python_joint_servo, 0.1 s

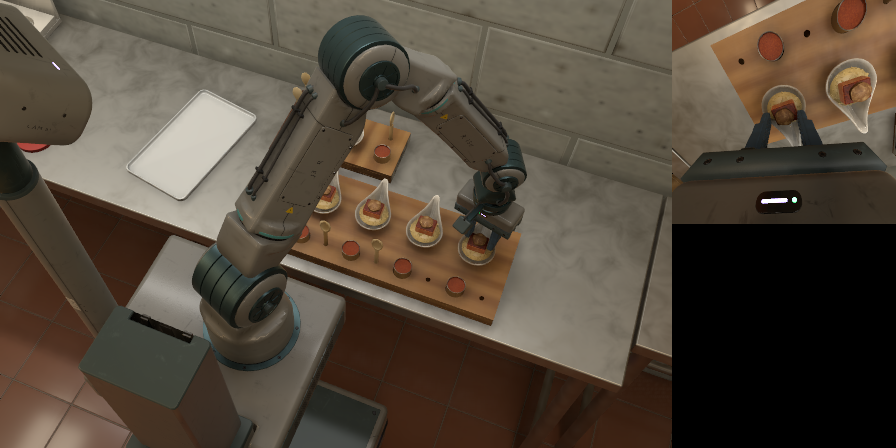R joints 23 35 -24 115 24 35 -49, 397 -307 89, 1 0 -100, 25 97 0, 38. Torso joints 555. Base. Camera -364 -349 1279, 49 22 -85, 39 -92 -1
arm.servo_j([0.395, 0.602, -0.427, 2.011, 0.426, 0.608, -0.852])
arm.gripper.move(0.038)
torso.move(0.555)
base.move(0.000, 0.000, 0.000)

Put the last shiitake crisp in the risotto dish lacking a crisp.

arm.servo_j([0.345, 0.537, -0.465, 2.016, 0.369, 0.663, -0.816])
